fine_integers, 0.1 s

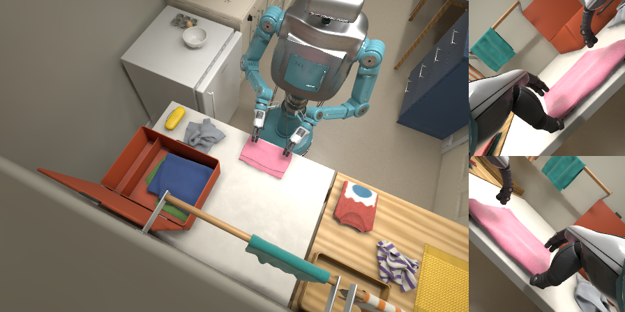R 470 -103 54, 39 7 -92, 90 15 40, 69, tips 15 5 124, 21 89 125, 4 89 125. L 471 81 53, 40 -7 -92, -90 15 -40, 70, tips 15 -4 124, 21 -89 125, 4 -89 125. Base. Camera 1135 64 1278, -38 -17 -91, -43 90 2
46962,-10304,5394,18365,21722,4625,6946,1504,483,12410,2081,8929,12536,414,8929,12541,47117,8058,5288,-18327,21730,-4609,6977,1494,-429,12442,2119,-8921,12534,370,-8889,12506,0,0,0

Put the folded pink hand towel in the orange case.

46628,-10330,3858,18161,21553,4773,6933,1515,526,12407,2077,8875,12536,419,8925,12542,46821,8056,3816,-18188,21479,-4779,6971,1498,-481,12440,2115,-8871,12533,374,-8831,12509,4,0,0
